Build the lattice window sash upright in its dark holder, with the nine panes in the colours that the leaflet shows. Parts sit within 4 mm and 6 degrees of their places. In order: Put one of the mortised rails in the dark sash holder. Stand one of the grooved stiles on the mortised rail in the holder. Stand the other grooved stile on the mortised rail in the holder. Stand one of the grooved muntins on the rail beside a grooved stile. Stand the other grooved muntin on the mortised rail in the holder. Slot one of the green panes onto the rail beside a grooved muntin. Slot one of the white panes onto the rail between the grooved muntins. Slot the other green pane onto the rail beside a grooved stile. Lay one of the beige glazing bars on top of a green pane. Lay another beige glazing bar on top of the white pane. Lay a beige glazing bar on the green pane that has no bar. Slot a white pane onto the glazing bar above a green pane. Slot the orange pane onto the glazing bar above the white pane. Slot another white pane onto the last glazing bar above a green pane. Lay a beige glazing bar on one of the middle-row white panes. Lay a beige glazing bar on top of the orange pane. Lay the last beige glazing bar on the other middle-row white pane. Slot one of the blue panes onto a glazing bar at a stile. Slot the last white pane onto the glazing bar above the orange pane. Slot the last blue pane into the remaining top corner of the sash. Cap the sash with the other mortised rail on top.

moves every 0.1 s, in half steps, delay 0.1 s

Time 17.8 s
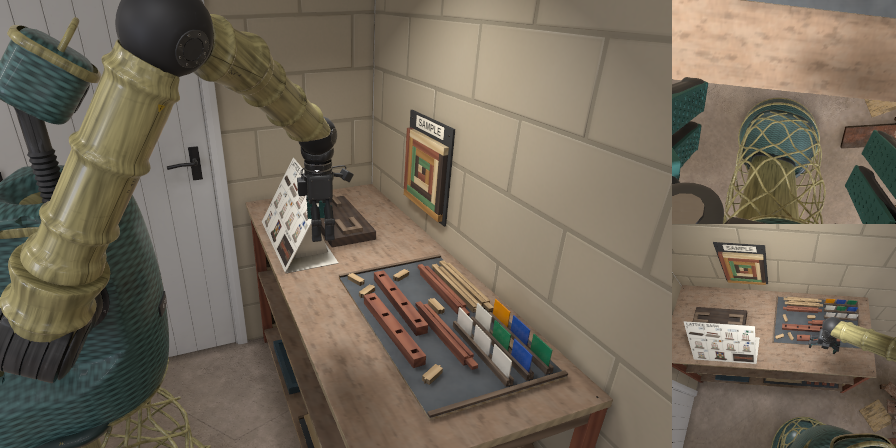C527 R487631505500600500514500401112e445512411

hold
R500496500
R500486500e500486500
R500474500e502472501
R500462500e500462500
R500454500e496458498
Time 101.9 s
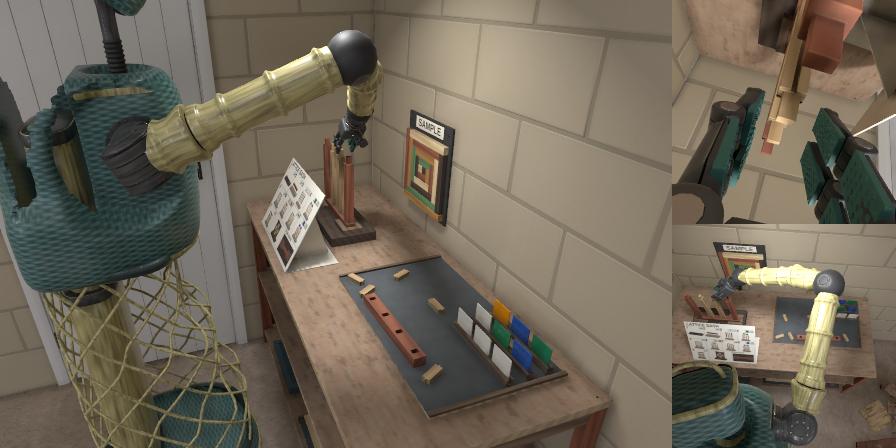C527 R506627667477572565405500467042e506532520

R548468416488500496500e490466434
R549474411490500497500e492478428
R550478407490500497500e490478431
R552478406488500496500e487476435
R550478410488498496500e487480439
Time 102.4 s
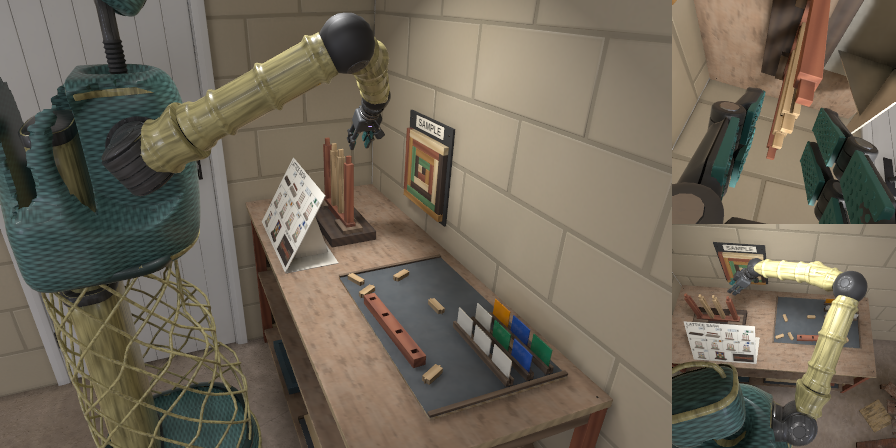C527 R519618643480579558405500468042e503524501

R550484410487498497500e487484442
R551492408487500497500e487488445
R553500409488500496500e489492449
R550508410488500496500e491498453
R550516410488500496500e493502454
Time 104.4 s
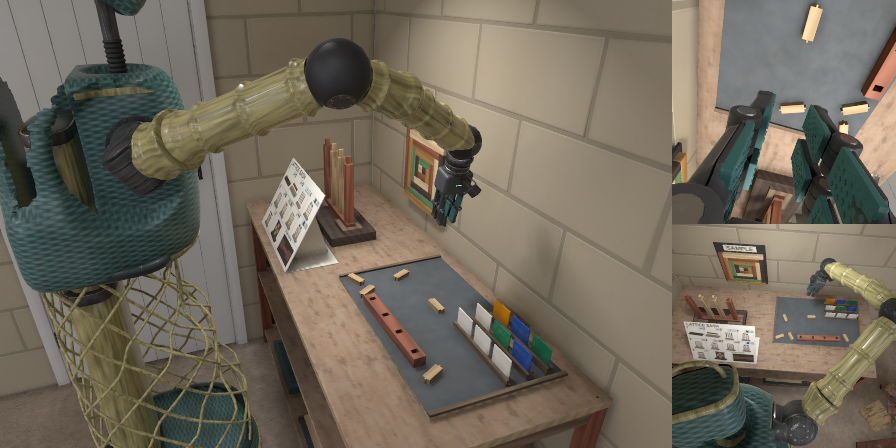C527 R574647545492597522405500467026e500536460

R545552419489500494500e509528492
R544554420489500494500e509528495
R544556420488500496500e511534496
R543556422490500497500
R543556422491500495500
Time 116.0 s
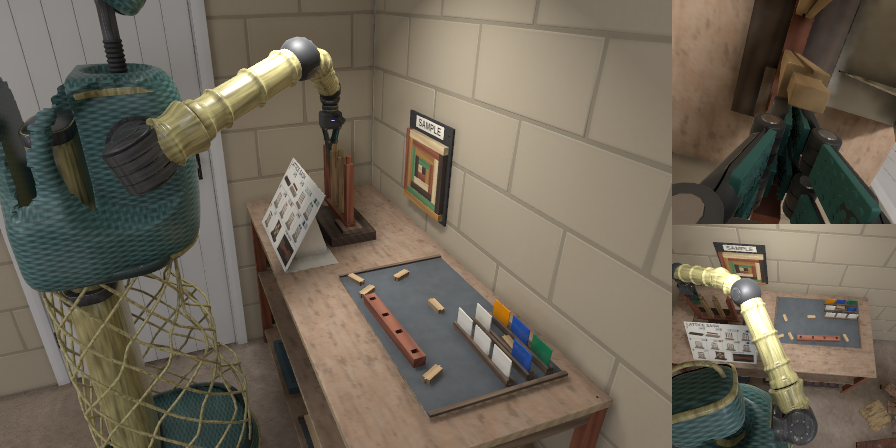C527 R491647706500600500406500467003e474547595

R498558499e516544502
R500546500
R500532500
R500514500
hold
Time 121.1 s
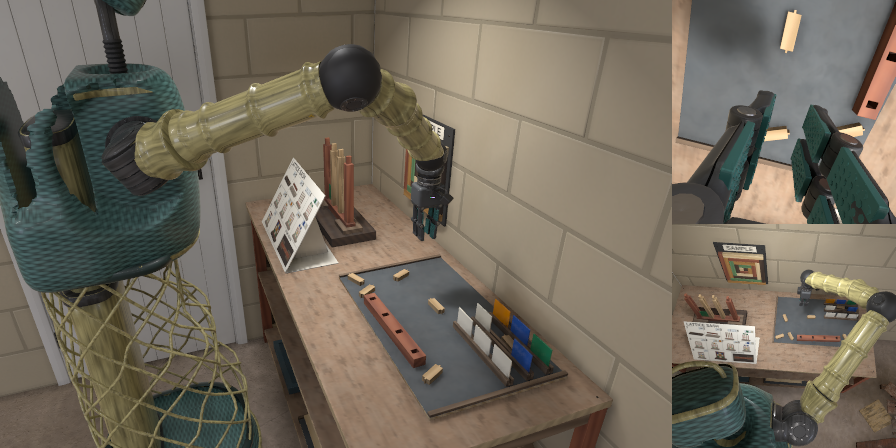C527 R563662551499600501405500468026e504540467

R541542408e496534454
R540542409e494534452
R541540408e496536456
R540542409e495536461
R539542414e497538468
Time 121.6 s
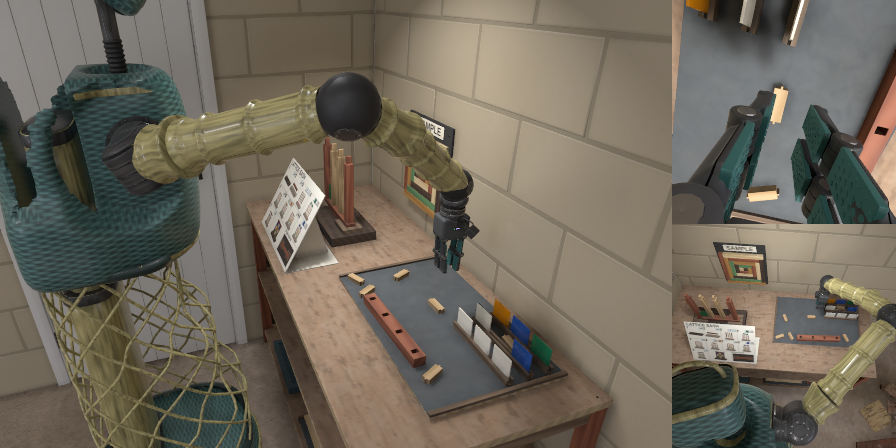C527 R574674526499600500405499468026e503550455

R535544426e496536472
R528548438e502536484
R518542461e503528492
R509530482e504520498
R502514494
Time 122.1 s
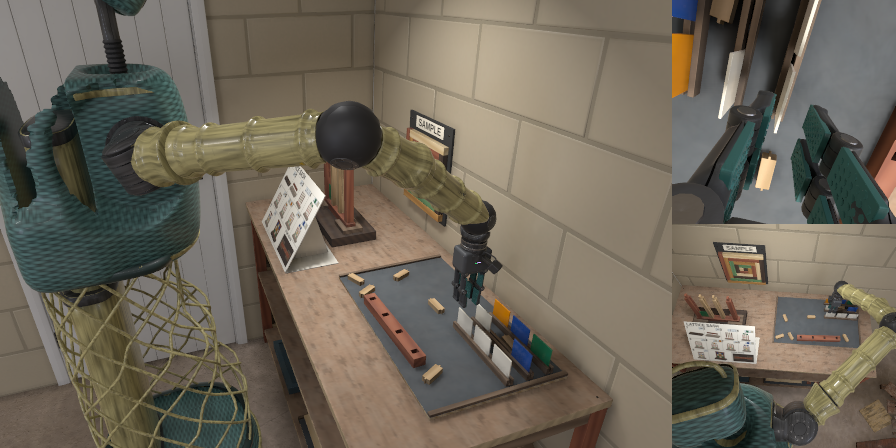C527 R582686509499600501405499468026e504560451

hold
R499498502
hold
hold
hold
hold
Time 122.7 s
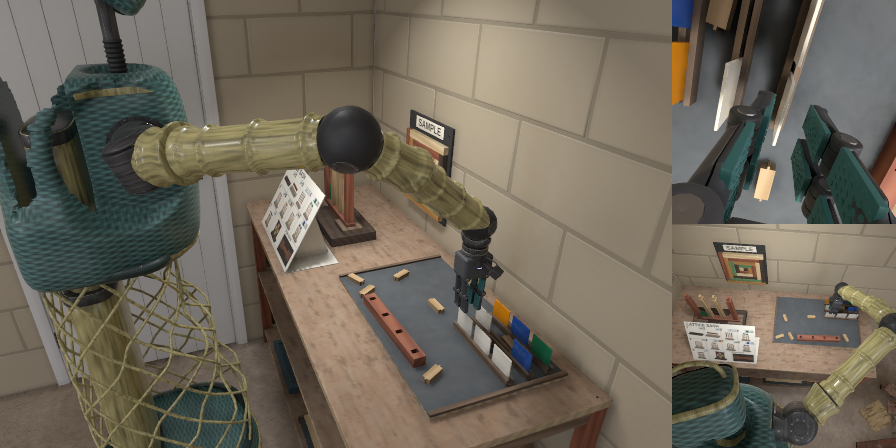C527 R582688508499600500405500468026e504560451

R499496504
hold
hold
hold
R499512502
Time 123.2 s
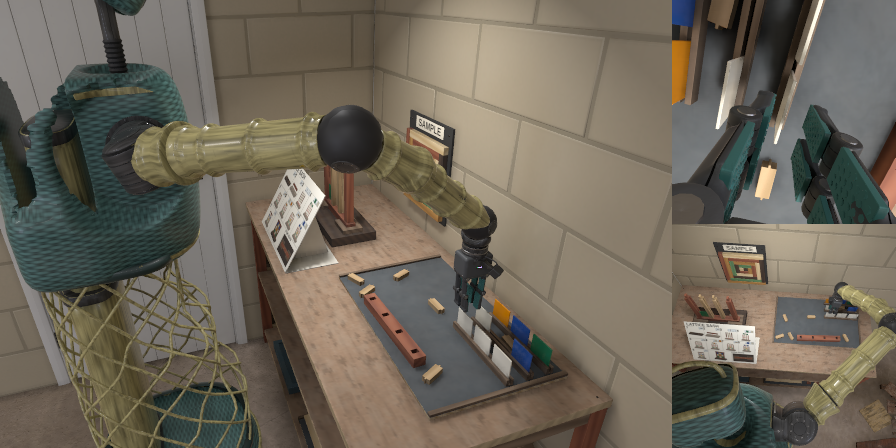C527 R582688509499600500405500468026e504560451

R499528502
R499538502
R499542502
R500534500e506524505
R497522500
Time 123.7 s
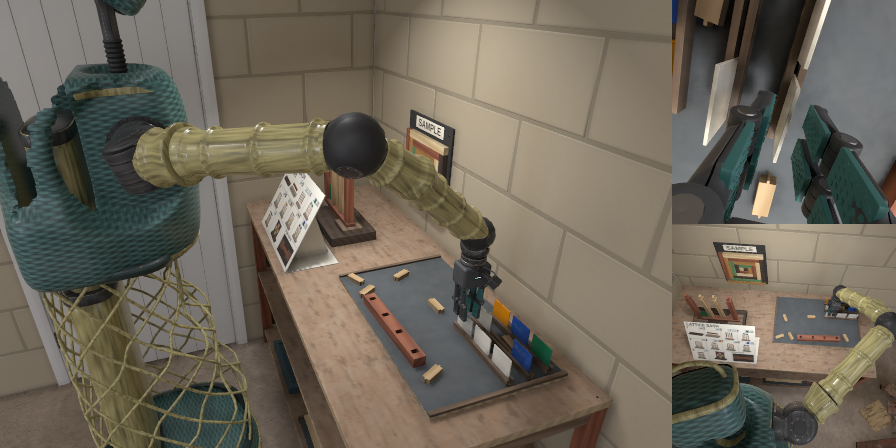C527 R583697509499600500405499468026e506565454

hold
hold
hold
R500500500498500499474
hold
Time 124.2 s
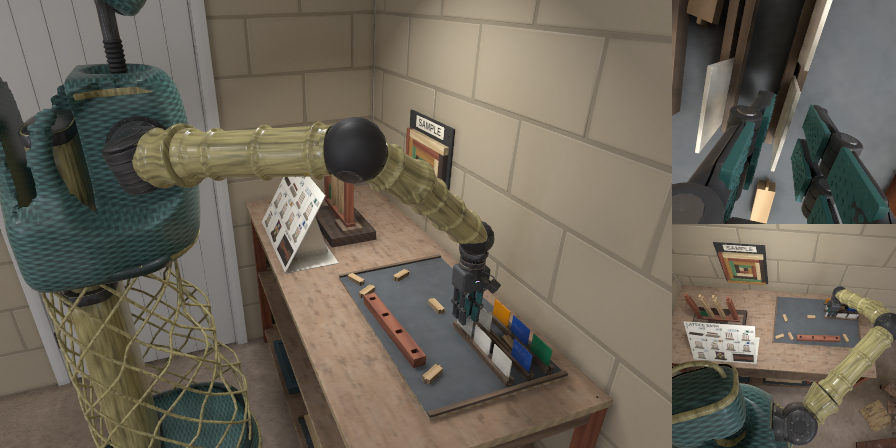C527 R582698509500600500405500468021e506565454

hold
hold
hold
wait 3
R499486502
R499470502
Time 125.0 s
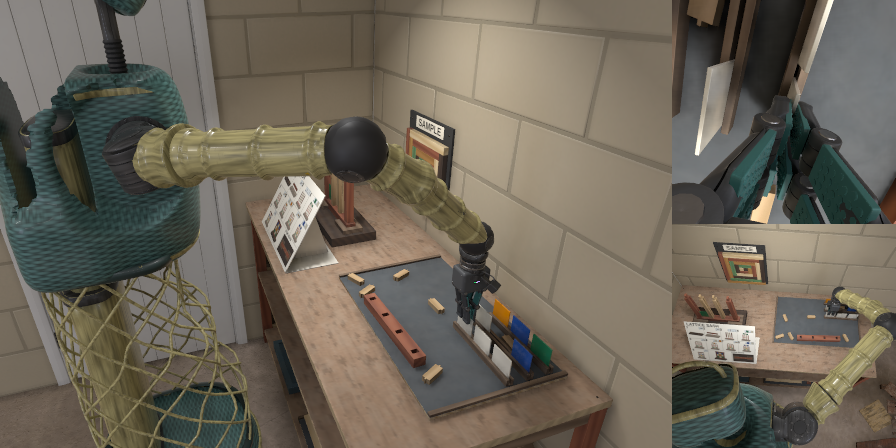C527 R582698509500600500405500468003e506565454

R499448502
R496428505e483466479
R492418514
R485418529
R477426553
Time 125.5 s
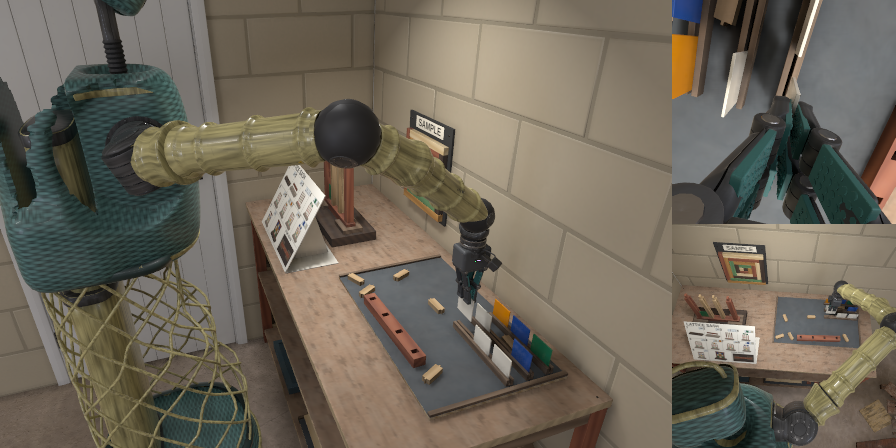C527 R581679512501600500405501468003e502554450

R468440571e497460518
R462450582e500466523
R459454585e503464532
R460454588e502462537
R458454589502500501500e502464540
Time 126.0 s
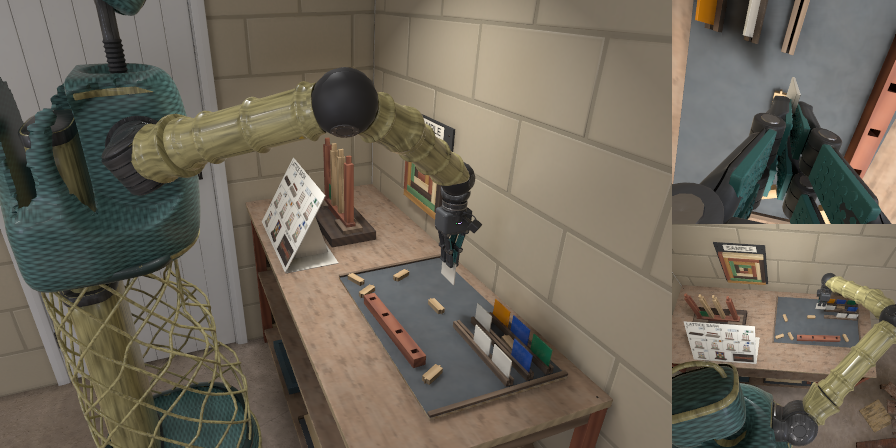C527 R571664533501600499405500468003e502543458

R456454590e502464542
R459454589e503466545
R460456588e503468548
R459456589e502468552
R457458588e500466553
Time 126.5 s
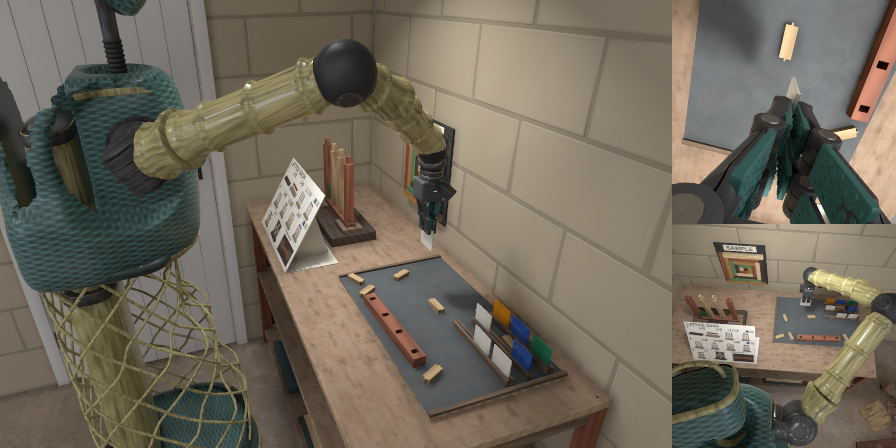C527 R559652558500600500405500468003e502533472

R457458588e501472554
R459458589e500472556
R459460589e499472560
R457460591e498474562
R457460591e496476560
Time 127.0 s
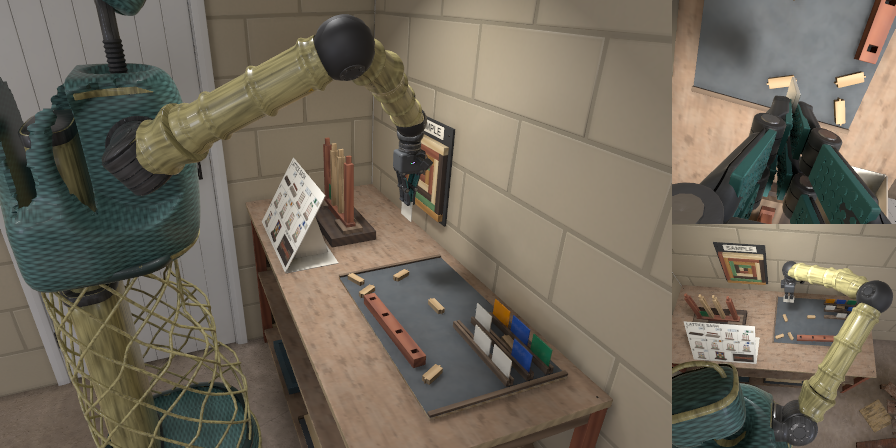C527 R547641583500600500405500468003e502524488

R457460591e494476564
R457462591e493478565
R459462589e493480565
R459460589e491482564
R457460591e488482567
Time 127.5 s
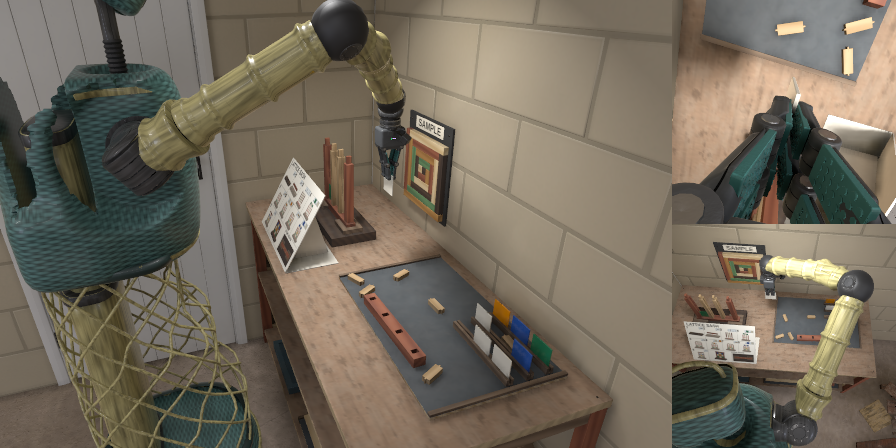C527 R536630608500600500405500468003e500518507

R456462590e487484566
R456462590e486486567
R459462589e483488568
R459462589e482490569
R459464589e482492569
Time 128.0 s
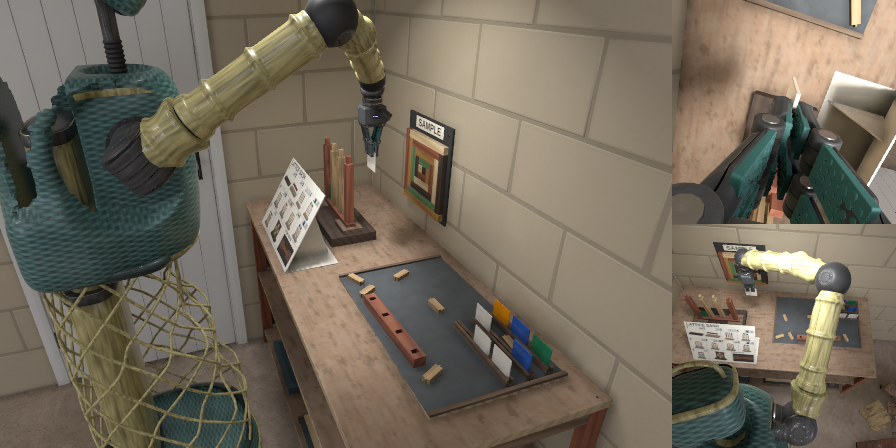C527 R524619633500600500405500468003e495514526

R457468591e480494571
R456474592e480500575
R456478592e477504576
R456480592e476506577
R455484594e474510579
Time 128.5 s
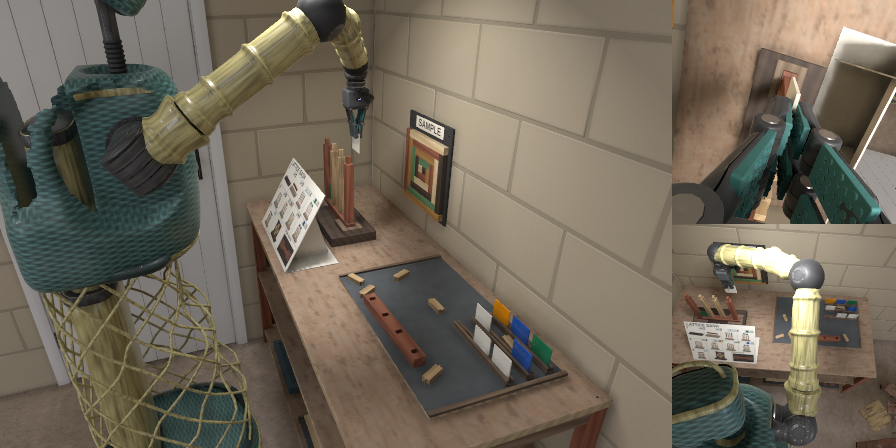C527 R512612659500600500405500468003e489515547

R455490594e473514580
R456498592e470518581
R457502588e471524579
R464512576e476526567
R474520556e482524552
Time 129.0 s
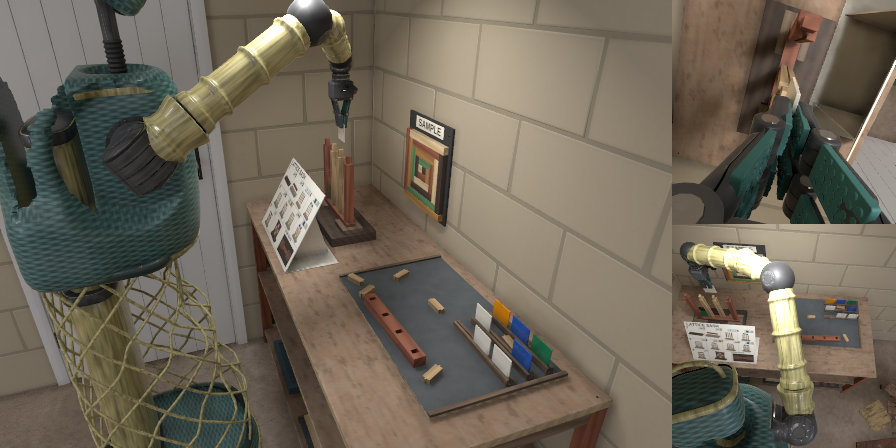C527 R500612683500600499405500468003e481521569

R485522532e491520531
R492520514e498514516
R498510503
hold
hold
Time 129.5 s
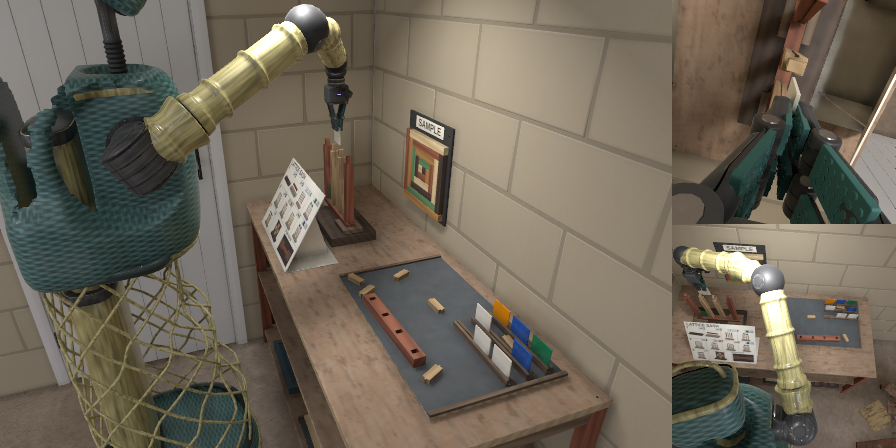C527 R498616688500600500405500468003e479524574

hold
R500500500
hold
R498502499
R500502497
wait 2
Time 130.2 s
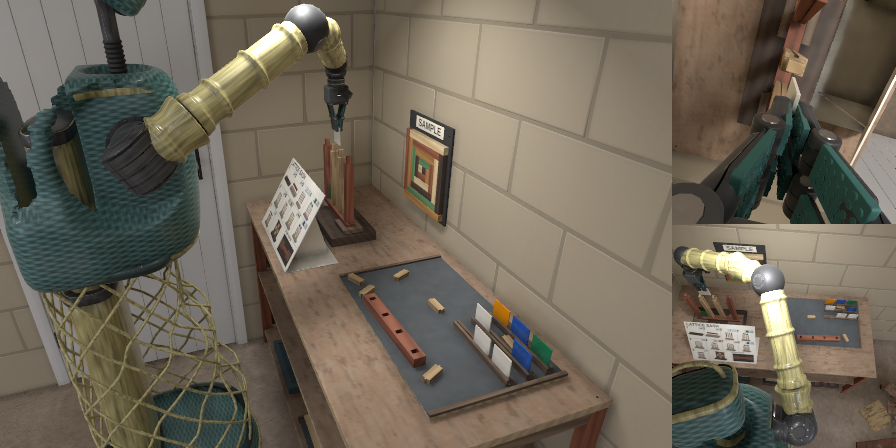C527 R498616688500600500405500468003e480524574

hold
R500504500
R500512500
R498520499
R498526499
R499530502
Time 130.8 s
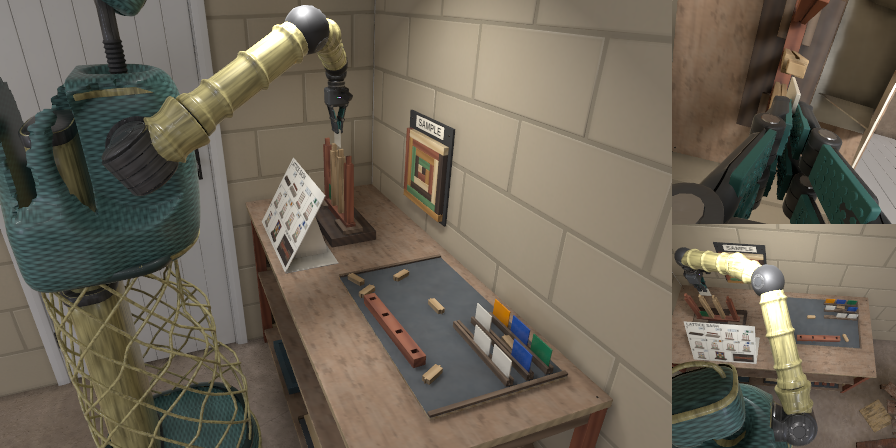C527 R498620687500600500405500468003e480525574

R499530502
R500532500e509518505
R501534498e510520503
R501542498e509522507
R500552500e507524511
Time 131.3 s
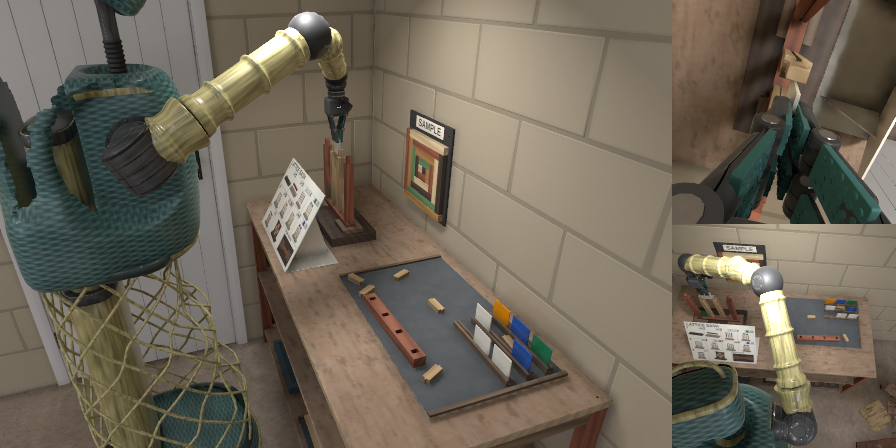C527 R498629687500600500405500468003e482530576

R499558502e506526512
R499560502e506528512
R498560499e509530512
R500560497e509532512
R500560500e506532512
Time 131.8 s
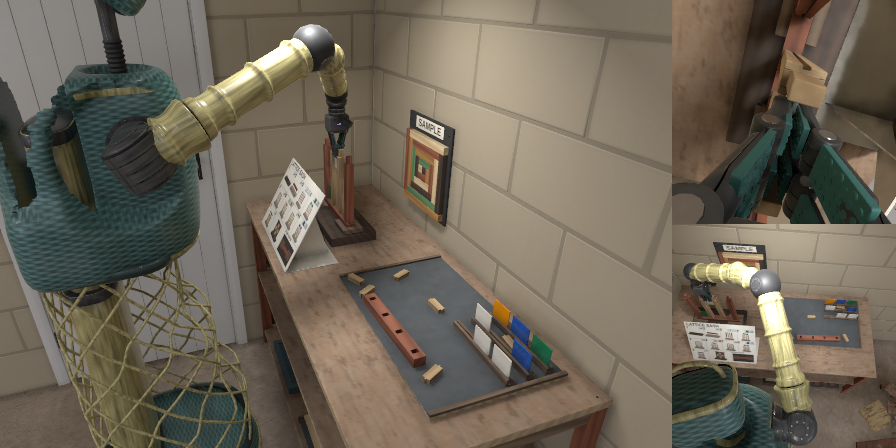C527 R498646687500600500405500468003e484538579

R499558502e505532514
R500546500e503522510
R501532498e502518507
R500512500
R498502499
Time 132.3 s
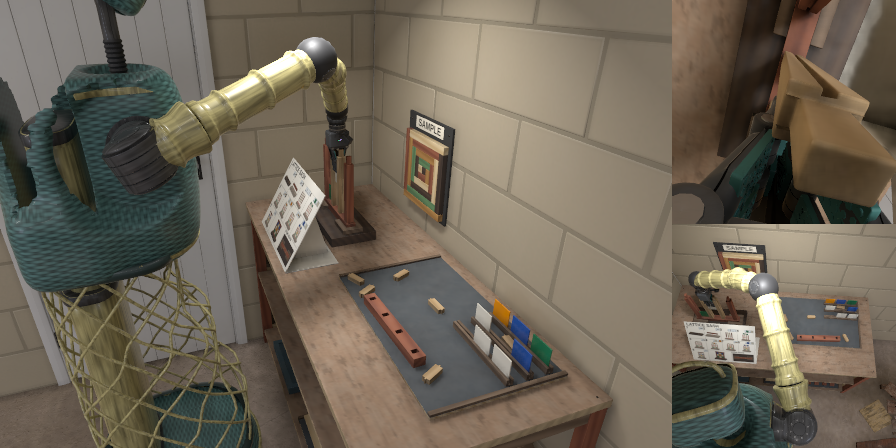C527 R498659687500600500405500468003e485545582

hold
hold
R500500500500500500520
hold
hold
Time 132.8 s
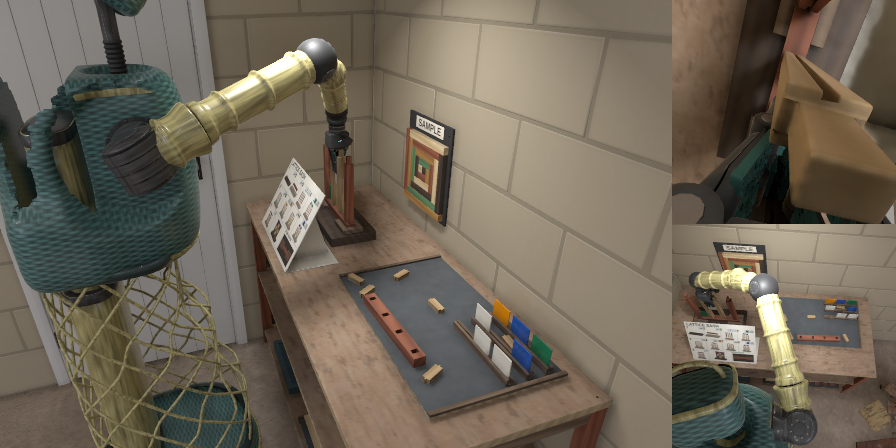C527 R498659687500600500405500468015e485544582

hold
hold
hold
hold
hold
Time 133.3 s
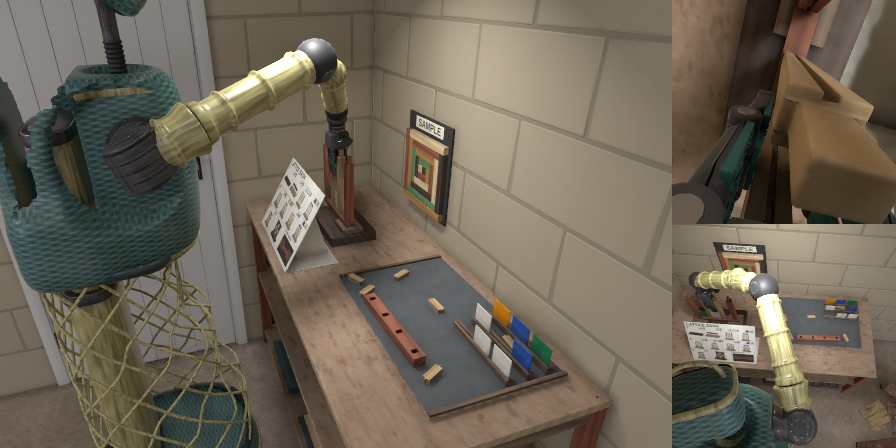C527 R498659687500600500405500468026e485544582

R500476500
R500448500
R498418499e495458484
R498402499e494452478
R505400491e494450475
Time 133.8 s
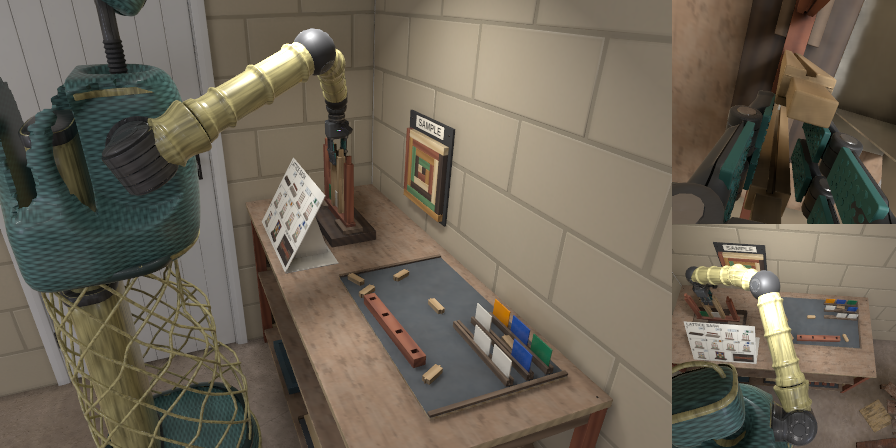C527 R498642687501600500405501468026e483535578

R510414480e497454468
R523432460e507456455
R535452441e519464443
R547474423e528474431
R553486412e532478423
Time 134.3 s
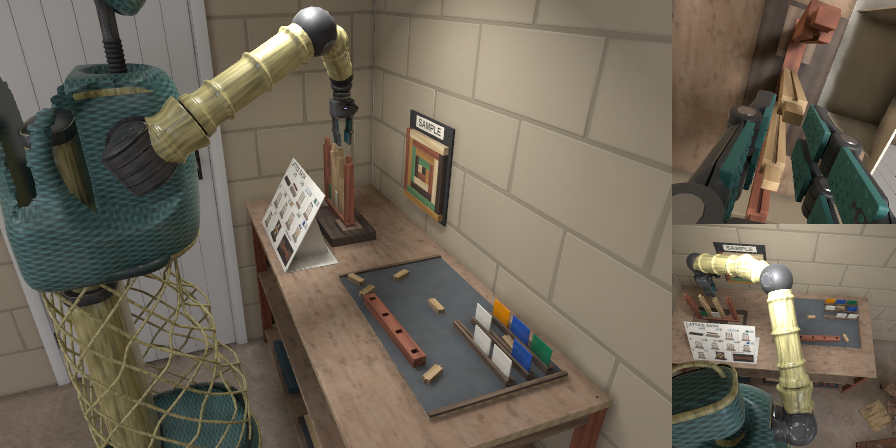C527 R505626674501600500405501468026e486524564

R557492407e530480419
R555494406e529484421
R554498408e526488421
R556502409e523492424
R556508409e523498424
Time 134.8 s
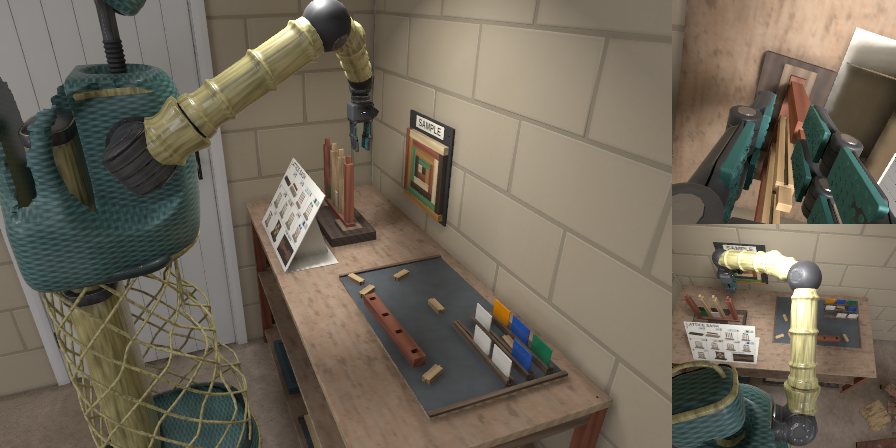C527 R521625649500600501405500468026e494520541

R553512409e522500426
R553516409e521504428
R556520409e520508429
R554524410e517512432
R553526412e516514434
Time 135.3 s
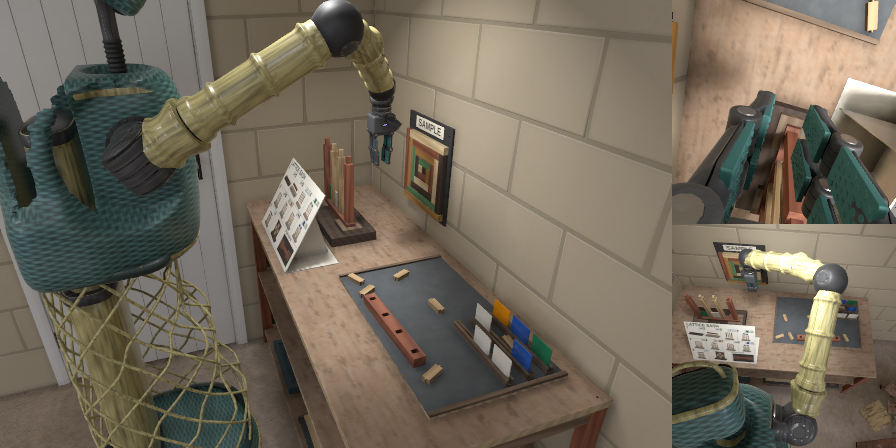C527 R536630623500600500405500468026e500521520

R554526410e516516434
R553526409e513516434
R553528409e512518436
R554528410e511520437
R554528410e508520438
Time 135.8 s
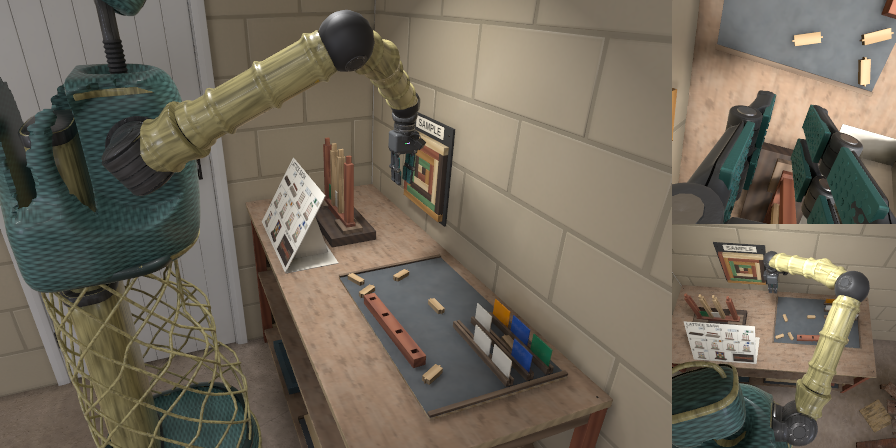C527 R552638598500600500405500468026e504526501

R551526411e507522439
R551526411e505524441
R553526412e506526444
R554528410e505526445
R553528409e502526448
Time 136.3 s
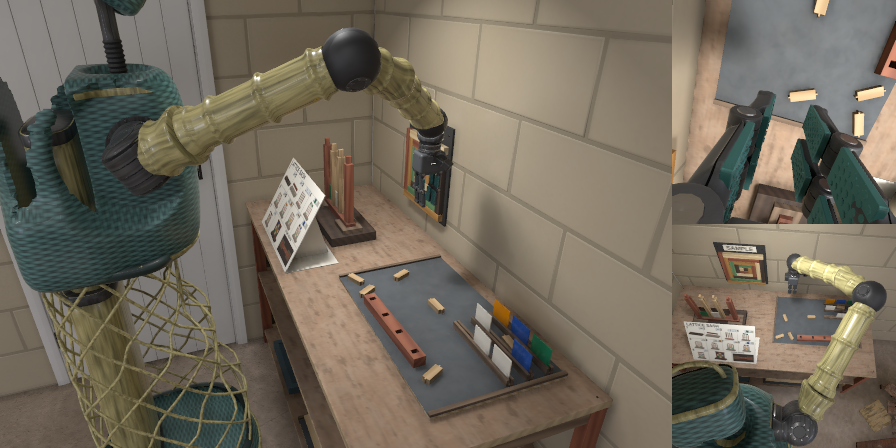C527 R567645573500600500405500468026e506533485

R553528409e501528450
R553526412e501530453
R553528412e502530456
R553530412e502532458
R553530412e502536461
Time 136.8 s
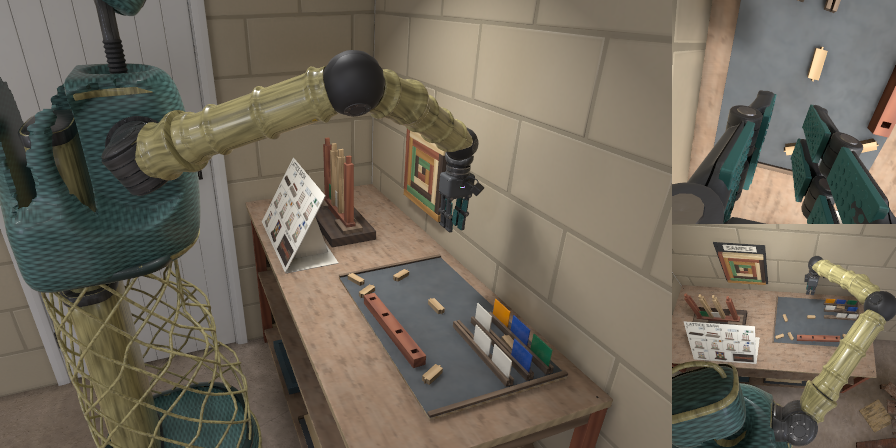C527 R582654548499600500405500468026e506542471

R552532414e501536466
R550534412e502534471
R553534412e502538471
R552536414e504542475
R552538414e503542480
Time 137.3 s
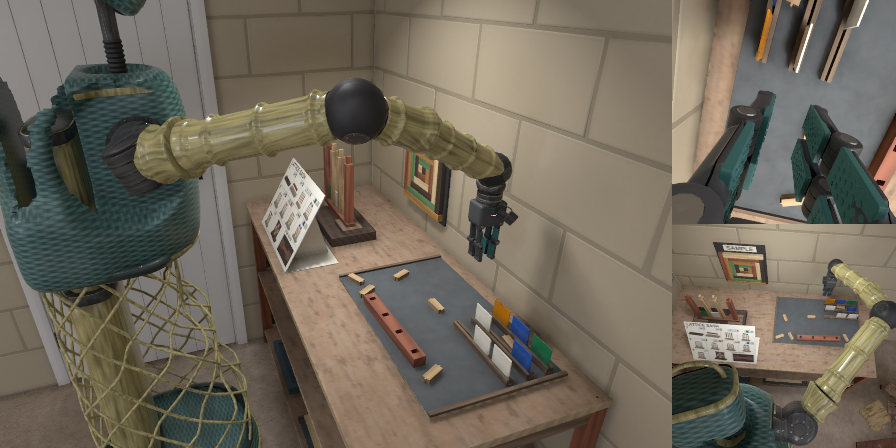C527 R597663523499600500405500468026e507553463

R551538415e505542486
R549536414e506542489
R551536415e508548493
R551536415e508552496
R551538415e510556503
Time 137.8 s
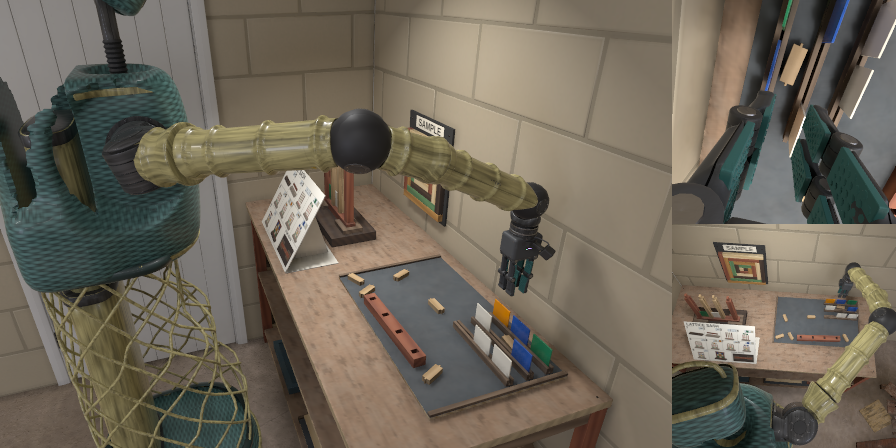C527 R611674499499600500405499468026e509567461

R549538417e509558507
R542544429
R535544446
R521540466
R512530481
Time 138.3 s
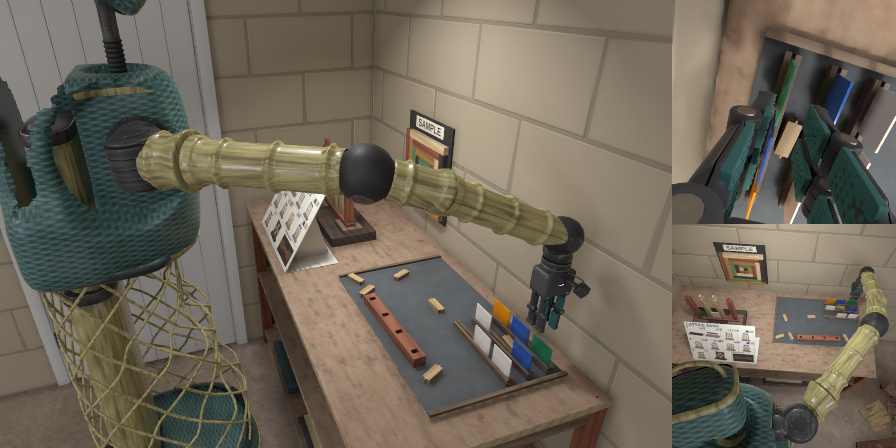C527 R622686481499600500405499468026e512583465

R504514495
hold
hold
hold
hold
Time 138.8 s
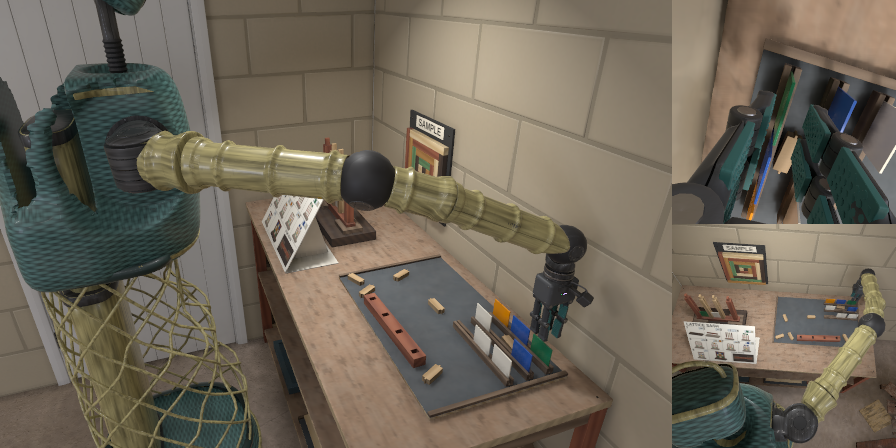C527 R623688480500600500405500468026e512585466

hold
hold
R499496504
hold
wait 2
R497512500
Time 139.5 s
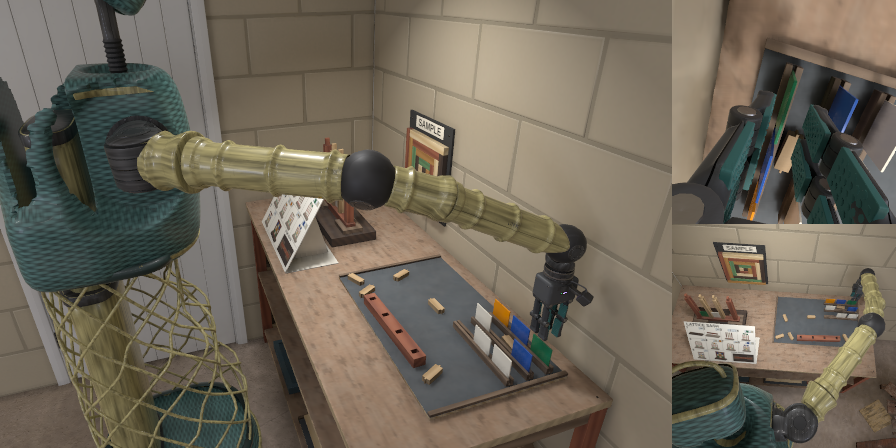C527 R623688480500600500405500468026e512584466

R497526500
R499536502
R500538500
R497532500
R499520502
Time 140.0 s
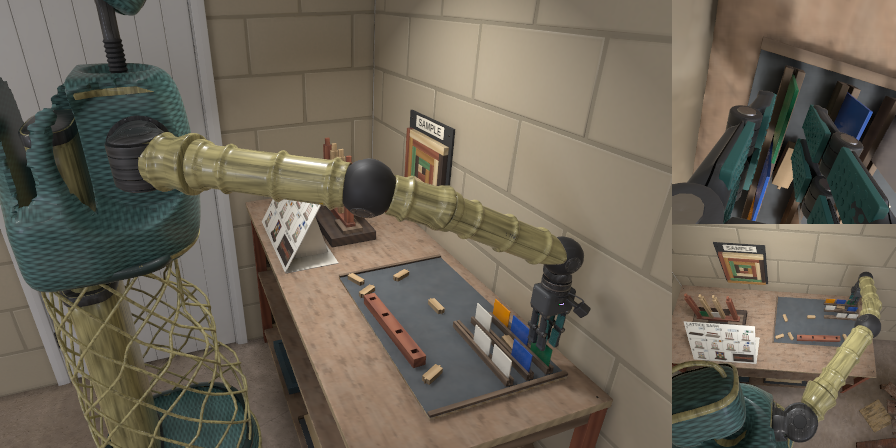C527 R623697480500600500405500468026e513591469

hold
hold
R499498502500500500474
hold
hold
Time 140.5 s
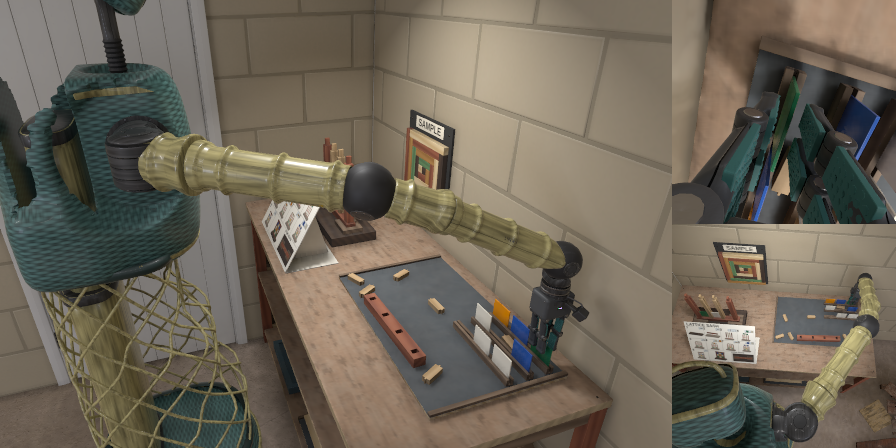C527 R623698480500600500405500468003e513592470

hold
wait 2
R500486500
R500470500e494482485
R497448500
R496428505
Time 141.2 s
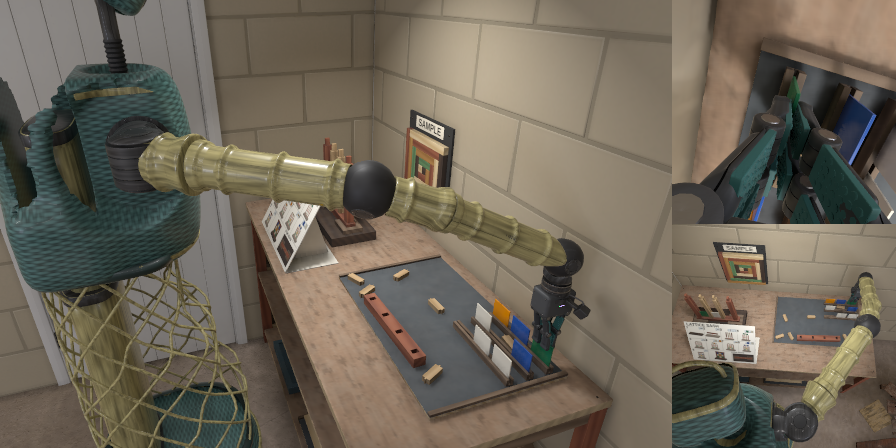C527 R623694480500600500405500468003e512588467

R491414515
R480418530
R469428549e482432471
R458442564e484440475
R454450576e484440485
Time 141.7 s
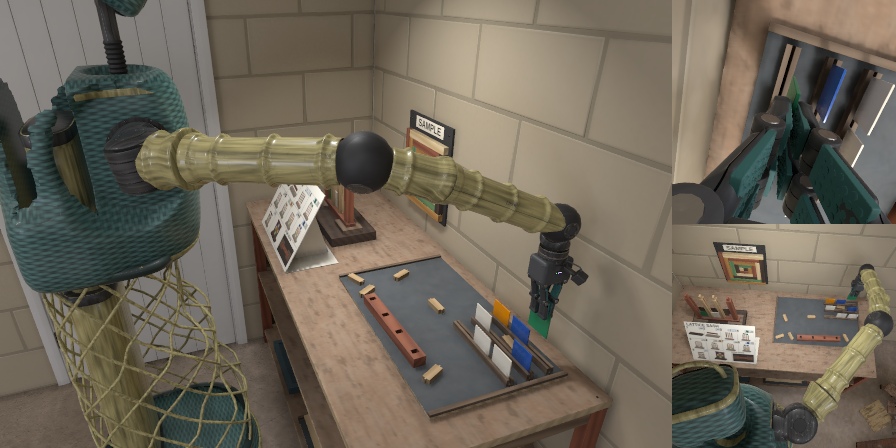C527 R618674488500600500405500468003e509569460

R448456584e488444493
R447456588e490448500
R447458585e492454504
R447458585e491452508
R447460585e493456512
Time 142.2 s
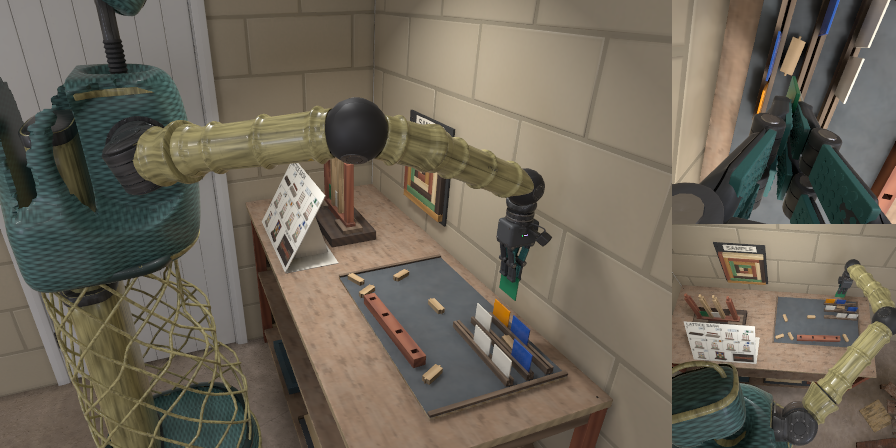C527 R604662511500600500405500468003e506554459

R448460586e493460515
R447460588e494458521
R445458587e494458524
R447460585e494462524
R447462585e498466529
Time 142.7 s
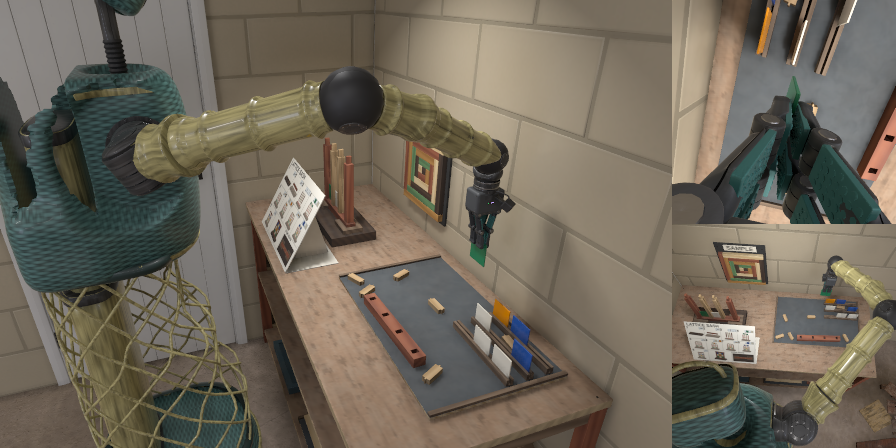C527 R589651534500600500405500468003e504542465

R448462586e497464533
R447464588e497466536
R447462588e498466539
R445464587e497468540
R447464585e497468543
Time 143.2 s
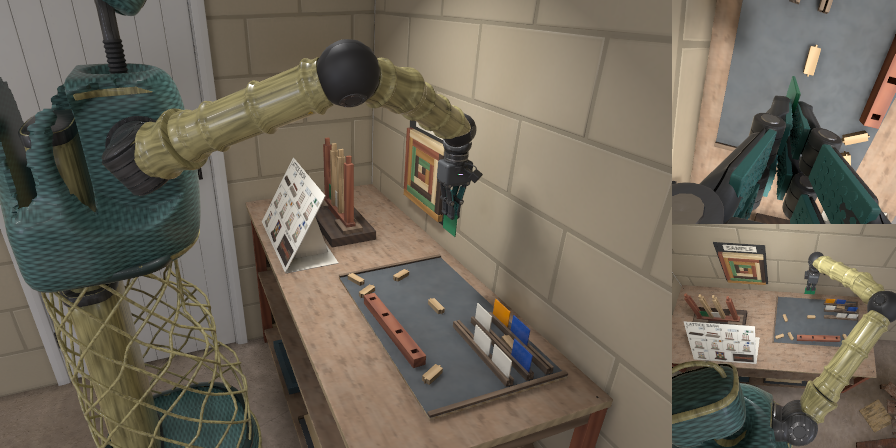C527 R574641558500600500405500468003e503532475

R448466584e496470545
R445466587e496470548
R445464587e495472549
R447464585e494472551
R447466585e494474554
